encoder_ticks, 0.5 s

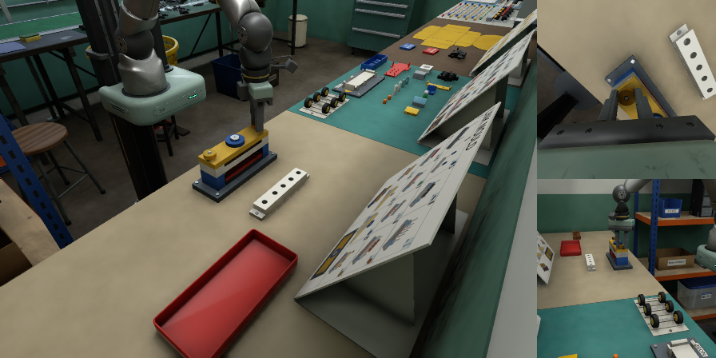R joints -8 31 -14 99 9 51 -66, 566 -22 110, 0 0 -100, 83 -55 0, 27. Torso joints 474. Camera 1042 -588 516, -48 62 -63, 79 61 0
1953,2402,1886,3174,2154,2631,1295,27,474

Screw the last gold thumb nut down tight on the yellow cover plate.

1836,2427,1724,3174,2268,2648,1903,0,474
